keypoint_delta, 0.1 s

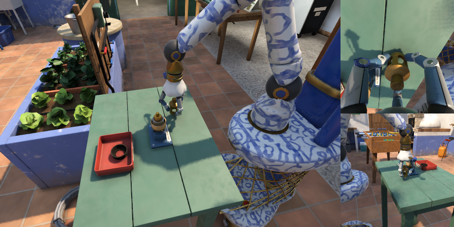R 7 499 581, -1 100 0, 99 1 -12, 37, tips 0 -26 146, 23 13 146, -23 14 146. Base. Camera 1359, -2 67 74, 100 2 0

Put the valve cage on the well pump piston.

R489460483516501495487500503t500520491i476486487m523485487 B500500500
